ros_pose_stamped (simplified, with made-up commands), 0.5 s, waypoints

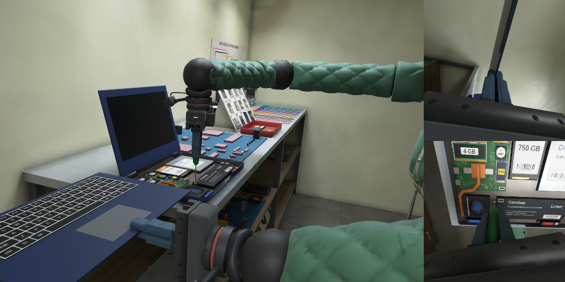R 736 224 106, 0 -1 -100, 27 -96 1, 17. L 653 613 88, 100 0 0, 0 0 100, 3. Base. Camera 392 999 343, 35 -91 -23, -93 -37 6
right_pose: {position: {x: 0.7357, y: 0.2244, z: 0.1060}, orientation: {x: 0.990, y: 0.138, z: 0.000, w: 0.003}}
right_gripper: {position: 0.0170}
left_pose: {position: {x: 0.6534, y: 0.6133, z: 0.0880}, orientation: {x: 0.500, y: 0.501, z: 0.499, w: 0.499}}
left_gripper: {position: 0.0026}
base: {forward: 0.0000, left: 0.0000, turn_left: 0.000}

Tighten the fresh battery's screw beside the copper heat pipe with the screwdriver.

right_pose: {position: {x: 0.7350, y: 0.2227, z: 0.1033}, orientation: {x: 0.916, y: -0.401, z: -0.004, w: 0.002}}
right_gripper: {position: 0.0000}
left_pose: {position: {x: 0.6537, y: 0.6133, z: 0.0887}, orientation: {x: 0.498, y: 0.499, z: 0.501, w: 0.502}}
left_gripper: {position: 0.0000}
